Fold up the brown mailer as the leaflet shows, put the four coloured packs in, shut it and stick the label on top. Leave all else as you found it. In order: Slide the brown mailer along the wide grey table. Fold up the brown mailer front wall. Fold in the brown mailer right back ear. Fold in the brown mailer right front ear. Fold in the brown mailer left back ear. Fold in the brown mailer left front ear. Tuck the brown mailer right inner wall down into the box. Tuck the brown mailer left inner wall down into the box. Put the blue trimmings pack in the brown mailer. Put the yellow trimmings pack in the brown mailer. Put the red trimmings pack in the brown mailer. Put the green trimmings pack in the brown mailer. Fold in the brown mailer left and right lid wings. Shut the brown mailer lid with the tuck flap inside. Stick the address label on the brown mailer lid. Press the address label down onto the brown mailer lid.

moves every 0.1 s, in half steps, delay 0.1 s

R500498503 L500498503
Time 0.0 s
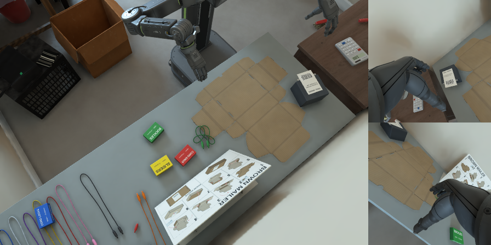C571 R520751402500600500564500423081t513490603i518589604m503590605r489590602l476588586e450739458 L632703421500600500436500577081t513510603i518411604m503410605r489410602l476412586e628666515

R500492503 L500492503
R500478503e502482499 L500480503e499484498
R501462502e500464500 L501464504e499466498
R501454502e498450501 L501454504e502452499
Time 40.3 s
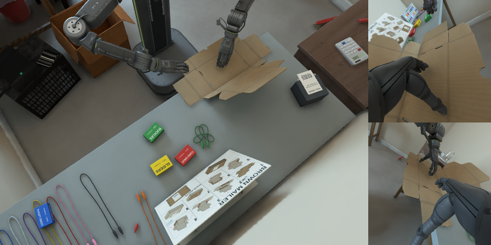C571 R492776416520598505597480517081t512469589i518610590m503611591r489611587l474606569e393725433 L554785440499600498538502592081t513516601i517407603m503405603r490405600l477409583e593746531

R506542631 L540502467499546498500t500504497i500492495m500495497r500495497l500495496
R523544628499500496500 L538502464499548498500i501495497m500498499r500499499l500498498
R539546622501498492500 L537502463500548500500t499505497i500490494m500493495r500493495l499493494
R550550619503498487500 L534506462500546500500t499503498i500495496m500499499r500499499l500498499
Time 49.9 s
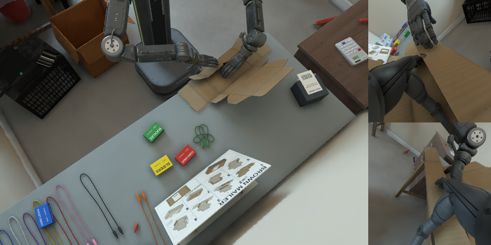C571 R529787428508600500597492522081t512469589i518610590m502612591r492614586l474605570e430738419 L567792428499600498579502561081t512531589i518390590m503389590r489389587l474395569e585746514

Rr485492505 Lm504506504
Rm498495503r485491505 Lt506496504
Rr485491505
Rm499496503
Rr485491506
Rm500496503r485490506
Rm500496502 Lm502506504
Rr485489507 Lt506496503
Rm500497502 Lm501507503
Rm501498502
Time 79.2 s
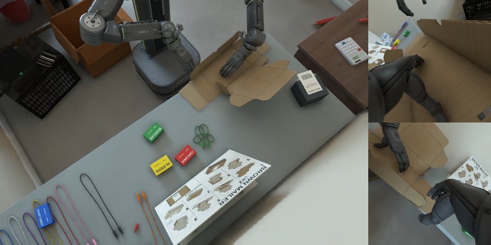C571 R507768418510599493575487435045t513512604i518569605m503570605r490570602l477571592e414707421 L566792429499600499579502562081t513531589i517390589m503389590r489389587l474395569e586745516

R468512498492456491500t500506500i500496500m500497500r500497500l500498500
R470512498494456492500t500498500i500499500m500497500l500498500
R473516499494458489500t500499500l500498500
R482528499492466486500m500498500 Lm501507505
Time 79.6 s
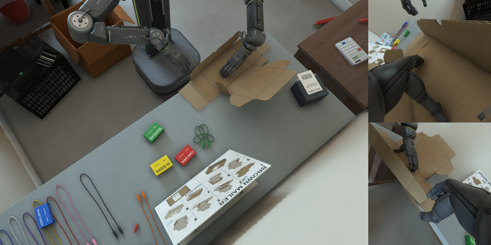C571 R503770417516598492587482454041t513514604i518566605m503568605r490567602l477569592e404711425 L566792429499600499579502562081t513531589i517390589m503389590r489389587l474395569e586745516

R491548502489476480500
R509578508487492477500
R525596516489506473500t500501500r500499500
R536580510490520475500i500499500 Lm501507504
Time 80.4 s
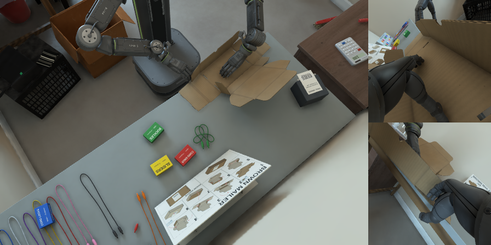C571 R510788416535591478577459452040t513513604i518566605m503566605r490566603l477569592e408728423 L566792429499600499579502562081t513531589i517390589m503389591r489389587l474395569e586745516

R551492490506538508500t500497500i500503500m500503500r500503500l500502500
R550486498511534514500t500497500m500504500l500502500
R547486504513532516500
R532488505510522512500i500503500m500501500
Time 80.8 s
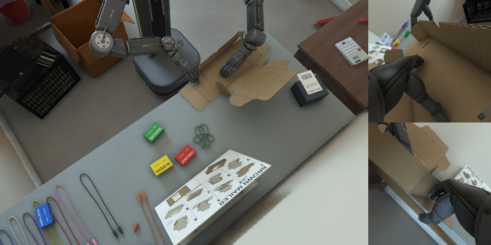C571 R518787414525594477567466434046t513510604i518567605m503569605r490569603l476571592e422730418 L566792429499600499579502562081t513531589i517390589m503389591r489389587l474395569e586745516

hold
Ri500503500 Lt499499501
R501498502i500503500
hold
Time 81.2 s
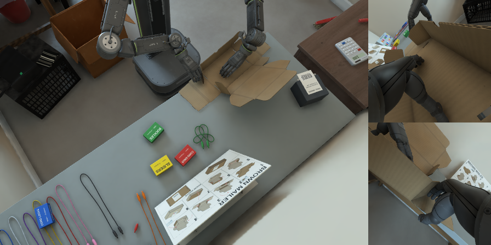C571 R520786415521595478565470430047t513510604i517569605m503569605r490569603l476571592e426730417 L566792429499600499579502562081t513531589i517390589m503389591r489389587l474395569e586745516

hold
R511488507510500510500t500499500i501502500m500501500r500501500l500501500 Lm501507503
R521476514521500519500i501503500r500502500l500502500e538466487
R531468519529500526500e557454485
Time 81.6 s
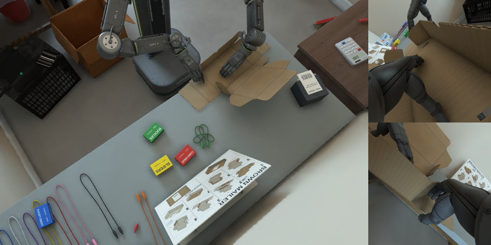C571 R520785415518596480565473429049t513509604i517570605m503570605r490570603l476572592e427729417 L566792429499600499579502562081t513531589i517390589m503389591r489389587l474395569e586745516

R537464524530500527500t500501500i500501500r500499500l501499500e563454485
R542466533527500524500t500506500i500497500m500499500e568460489 Lm501507504
R544470539521500519500t501511500i500494500m500497500r500495500l500495500
R540480537t501515498i500491499m500496499l500496500
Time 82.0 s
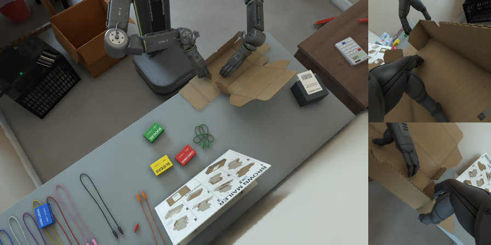C571 R526780420503600496568495426046t513512604i517570605m503570605r490569603l477571592e436722415 L566792429499600499579501562081t513531589i517390589m503389590r489389587l474395569e586745516

R533490528t501513498i500492499m500495499r500494500l500494500
R525496518500498500500t501513497i500492499m500494499r500494500l500494500e534494501 Lm501507505
R523498515497498497500t501508498e528488500
R520498515t501503500i500497500m500496501r500496500l500496500e530486502
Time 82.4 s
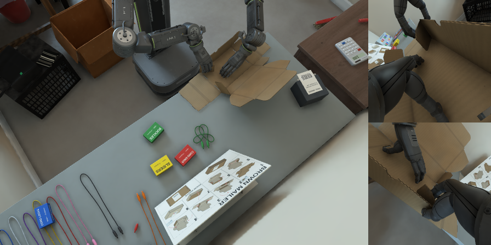C571 R532778425500600499568499427024t513526602i517560605m503563604r490562603l477563592e446719415 L566792429499600499579501562081t513531589i517390589m503389591r489389587l474395569e586745516

R519498518499500498500t501500501i500498500r500496500l500496500e530488502
R518498519501500502500i500498500m500497501r500496500l500496500e530484502 Lt500499501
R515500522t501502500i500497500r500496500l500496500e530484502
R510500515t500504499m500497499r500497500e520484502
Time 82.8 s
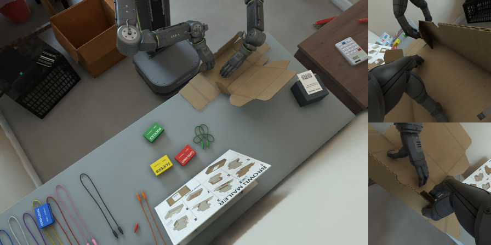C571 R534778427500600499568499427023t513525604i517559605m503560605r490558603l477559592e450717415 L566792429499600499579502562081t513531589i517390589m503389591r489389587l474395569e586745516

R505500509501500502500t500505499i500497500r500497500l500497500e510494500
Rm500498500e507498502
hold
Rt501504499i500498499m500498500r500499500l500499500
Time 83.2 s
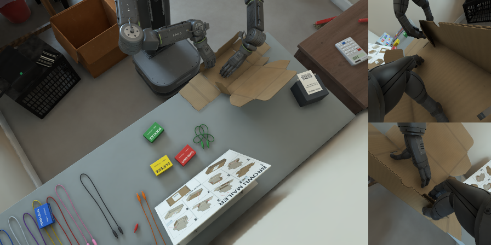C571 R535778429500600500568500427018t513527603i517557605m503557605r490554603l477556592e452716415 L566792429499600499579502562081t513531589i517390589m503389591r489389587l474395569e586745516

Ri500497500r500498500l500498500
Rt501504499
Rm500499500
Rt501505499m500499500
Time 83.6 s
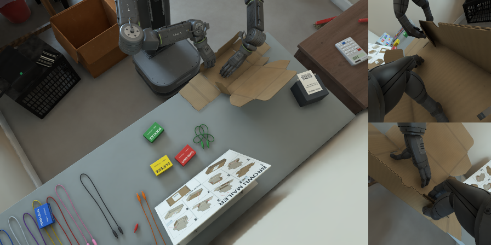C571 R535778429500600500568500427016t513527603i517555605m503556604r490552603l477554592e452716415 L566792429499600499579502562081t513531589i517390589m503389591r489389587l474395569e586745516

Rm500499500r500499500l500499500
Rt501504499
Rt501503500i500498499m500499500 Lm500508504
Rt501502500r500499500
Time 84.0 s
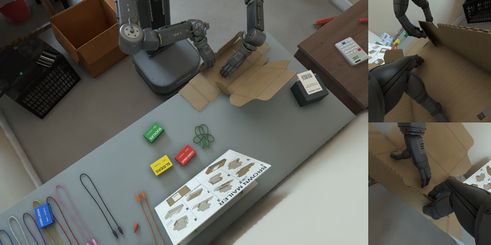C571 R535778429500600500568500427014t513529603i517555605m504554604r490551603l477553592e452716415 L566792429499600499579502562081t513531589i517390589m503389591r489389587l474395569e586745516

Rt501501500l500499500
Ri500499500
Lm501508504
R491500489499500498500t500501500i500499500
R480500478497502497500t499500500i500501500r500501500l500501500
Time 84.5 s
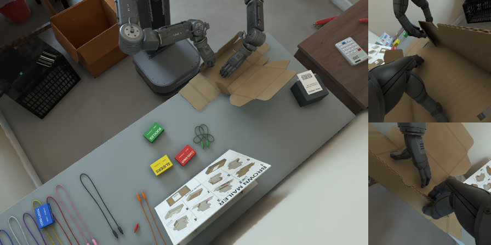C571 R535778429500600500568500427014t513528604i517555605m504554604r490551603l476552592e452716415 L566792429499600499579502562081t513531589i517390589m503389591r489389587l474395569e586745516

R471500467499506498500t500499500m500502500r500502500l500502500
R464500462500512500500t500501500i500500499m500501500r500501500l500501500
R459500461501514502500t500501500i500500499m500501500r500501500l500501500
R454500462501516502500t499500499i500502500m500502500r500502500l500503500 Lm501508505
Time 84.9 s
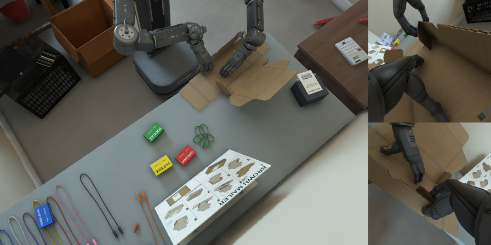C571 R531778423500600499565499424018t514525604i517556605m504555604r490552603l476553592e447716415 L566792429499600499579502562081t513531589i517390589m503389590r489389587l474395569e586745516

R451494465500512500500t499491500i500509501m500508501r500511500l500510500e453494502
R452486466t499495500i500504501m500502501r500507500l500507500e448486503
R456470471496498498500t499491500i500507500m500506500r500509500l500509500
R461456477493490495500t500497500i500502500m500502500r500503500l501503500
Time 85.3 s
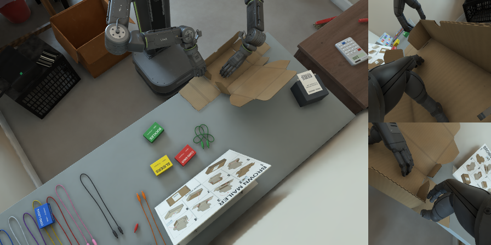C571 R522776416501600499561499420030t512519604i517562605m503560605r490561603l476562592e436714415 L566792429499600499579502562081t513531589i517390589m503389591r489389587l474395569e586746516

R462446482492484493500t500492500i500507500m500508500r500507500l501508500
R465446485492482493500t500489500i500510500m500510500r500510499l500510500
R476460489493488495500i500507500m500509500
Rl500504500
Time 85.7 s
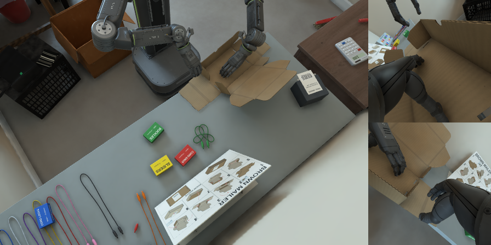C571 R516768413505600495567493426050t512509604i517572605m503570605r490571602l476573592e425712417 L566792429499600499579502562081t513531589i517390589m503389591r489389587l474395569e587746516

Rr500502500
hold
hold
hold
R519496505501484502500t500497500i500503500m500503500r500503500l500503499 L507472518t500495505i500504504m500507505r500505504l502504505
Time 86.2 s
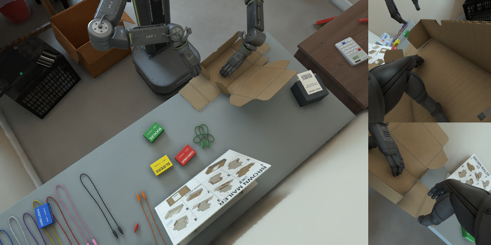C571 R516767413505600494568492427054t512506604i517572605m503572605r490573602l477574592e424711417 L566792429499600499579502562081t513531589i517390589m503389591r489389587l474395569e586746516

R539492510501468502500t500498500i500502500m500502500r500502500l500502499 L515434531t500492507i500507507m500509507r500508507l502506507
R556488512501456502500t500495500i500505500m500505500r500505500l500505498e531484493 L521402542t500489509i500511509m500512509r500511509l502509509
R560488514501452502500t500498500i500501500m500502500r500501500l500502499 L520394543t500491506i500513509m500510508r500511508l501508508e538444534
R560488511500452503500t500494500i500506500m500506500r500506500l500505498 L514422533i500508505m500505504r500505504l501507507e526456523
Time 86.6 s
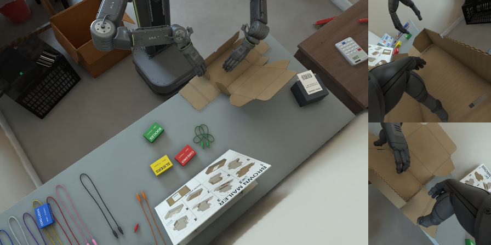C571 R522766414505600496580494440061t512503604i517576605m503576605r490577602l477577591e427710416 L569782434500600500579500562081t513522597i517399597m503400599r489398595l476402577e590742520

R562490509501452502500t500498500i500502500m500502500r500501500l500501500 Lt500496502i500505503m500504502r500506503e514472512
R562488507500452500500t500494500i500506500m500506500r500506500l500504499 Lt500496502
R565488507500452500500t500498500i500502500m500502500r500502500l500501499 Lt500493502i500509503m500506501
R565488507500452500500t501493500i500506500m500507500r500507500l500505497 Lt500505497i500501500m500501500r500501501
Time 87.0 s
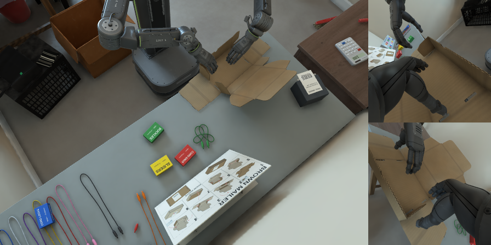C571 R533764415504600498593495465071t512498604i517581605m503581605r490581602l477581589e434708415 L570774437500600500579500561081t513516600i517406602m503406603r489405599l477409583e594736523

R565488507501452502500t501498500i500502500m500502500r500502500l500503499 Lt500501500
R562496507501452502500t500494499i500506499m500507500r500506500l499507496 Lt500491503i500503501m500502501
R558508505501454502500t500498500i500502500m500503500r500503500l499504498 Lt500476505i500511503m500506501
R547544504500464500500t500496499i500504499m500505500r500505500l500505497 Lt501470504i500515504m500508502
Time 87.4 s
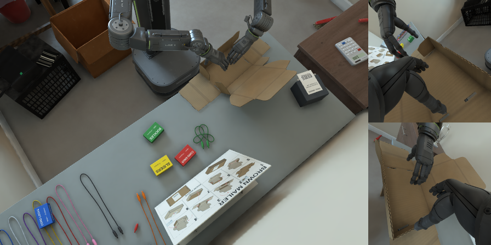C571 R545764417503600500600497495081t512492604i517587605m503587605r490587602l476585587e447708415 L570774437500600500579500561081t512507603i517413604m503410604r489406600l477409583e594736523

R534582504500478500500l500502499e547546501 Lt500508497i500494498m500496499l499498499
R518614503
R507624502t500499500 Lt500520496
R500608503 Ll500501500
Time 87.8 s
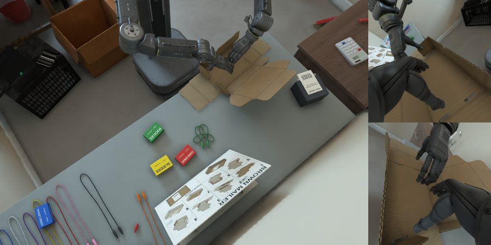C571 R549780417502600500600498505081t513490603i517589604m503590605r490590602l476588586e453717415 L570774437500600500579500561081t512512601i517408602m503406603r489406600l476407582e594736523

R498578504 L501498504500498500500t500502500i500501501m500501501r500502501l500503502
R495544504499502498500 L518496509500484500500t500498500i500501500m500501500
R494520505499504498500 L535496515500468500500t500489503i500506502m500504501r500503502l500503502
R492514506 L551496518500458500500t500497502i500502502m500503502
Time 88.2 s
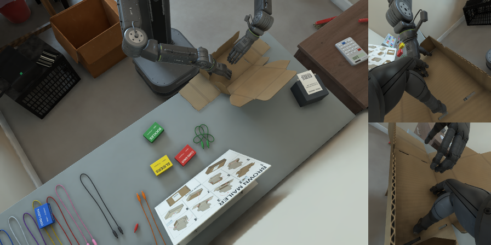C571 R549789417504600500600496505081t512489603i517589604m503590605r490590602l476587586e454722416 L571774438500600500576500565081t513513601i517409603m503407603r490407601l476410584e594736524

R492512506501504502500 L558496518500454500500t500493502i500504502m500502501r500504501l500503502
R489512506501506502500 L557496516500452500500t500505499i500498500m500500501l500500501
R488512507t503500500m501498501 L554496516500452500500t500500501i500502501m500504500r500504500l500502501
R488512507501506502500t505500500e494496499 L552494517499452498500i500502501m500504501l501502501
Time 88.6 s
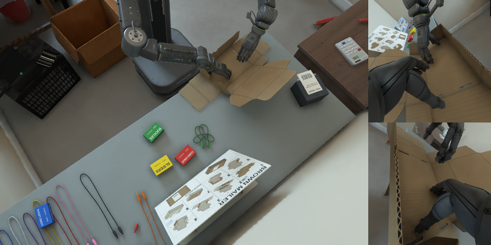C571 R549789418503600500600497502081t509490603i517589604m502592605r490590602l476587586e454721416 L581774441499600500556500583081t513509603i517410604m503409605r490412602l476412585e597735531

R486512508m502496501 L551494515499452498500i500504501r500503500l500503502
R486512508500506500500t508498500 L551494515500452500500t500497501i500503501m500504501
R486512508500506500500t508498500m502495501 L551494513500452500500i500505500m500505500r500503500l500501501
R488512507501506502500t508498500m502494502 L551494513500452500500t500494502i500503501m500501500
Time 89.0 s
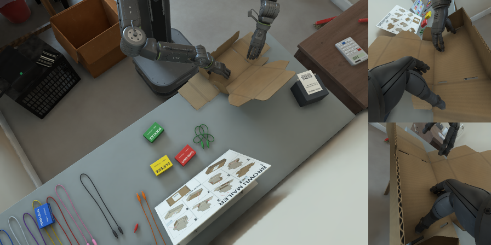C571 R548789419503600499600496499081t510490603i517589604m503592604r490590602l476587586e453720415 L591773444500600500527500596079t513507604i517416606m503416606r490415602l476416588e600734540

R489512509501506502500t508498500 L550494511500452500500t500486502i500506501m500501500r500504500l500502501
R489512509t508499500m501494502 L550494511500452500500t500499500i501501500m500502500r500502500l500501500
R488512510503506500500t508499500m500493502 L550494508500452500500t500499499i501502499m500504500r500504500l500502501
R486512508501506502500t508499500 L550496508500452497500t500502499i500501499m500504500
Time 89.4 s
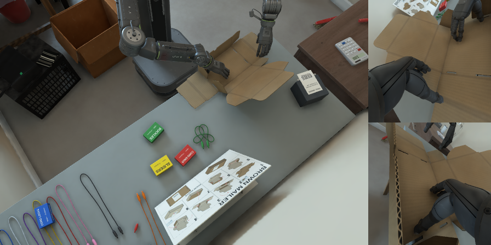C571 R547789419503600499600497496081t512489603i517589604m504592605r490590602l476587586e452720415 L599772445499600500502500600069t513500606i518420606m504417605r490418602l477418589e601733543

R486512508501506502500t508500500m500492502 L549496507500452497500t500499499i500503499m500505500r500504500l500503502e504486505
R488512507501506502500 L548496505500452497500t500497500i500503500e502492499
R488512507501506502500m500491502 L547494504500454500500t500493501i500504501m500502500e500494497
Rt506501500 L532496502500468500500t500483500i500509501m500504500e499500496
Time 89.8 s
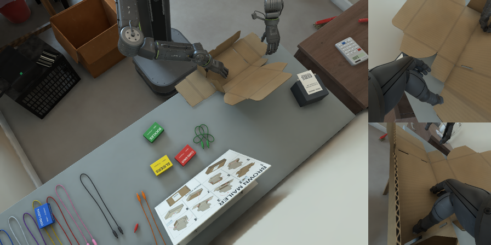C571 R545789420504600499600496493081t514488603i517589604m504592605r490590602l476587586e451720415 L608771447500600500471500596062t513498605i518423605m504423605r490423602l477421590e601732544

Lt500499500i500501500m500501500e500496497
Rt505502501m499490502 Lt500495500i500504500m500503500
Rt506502501m499490501 L500498500t500508499i500495499m500499500
Rt505503501m499489501 Lt500506499
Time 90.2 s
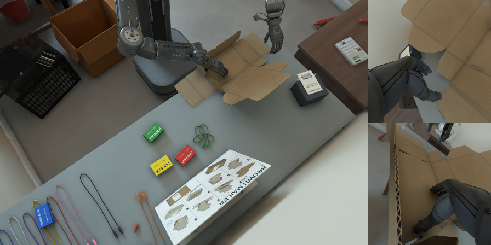C571 R545789421504600499600496493081t514488603i517589604m504592605r490590602l476587586e450720415 L611771447500600500464500593052t513491605i518428606m504425605r490423602l477421590e601731544

R494512502501502502500
hold
Rt504503501m500490502
hold
Rt504504501
L496500498
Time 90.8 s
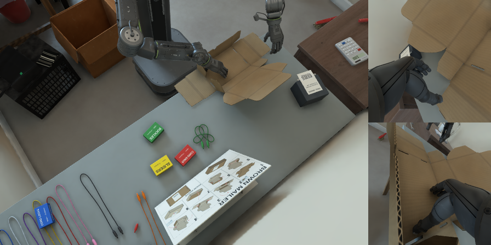C571 R545789421504600499600496493081t513488603i517589604m504589605r490590602l476587586e450720415 L611771447500600500464500593061t513498604i518423605m504424605r490423602l477421590e601731544

hold
Rt504505502
hold
Rt504506502m499492502
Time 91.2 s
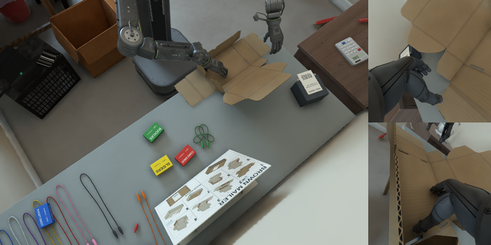C571 R545788421504600499600496493081t513489603i517589604m504589605r490590602l476587586e450720415 L610771447500600500464500593061t513498604i518423605m504424605r490423602l477421590e601731544

hold
Rt504506501
Rt504507501m499492502 L504510489500492500500
L513530474500480500500
L503552456500470500500
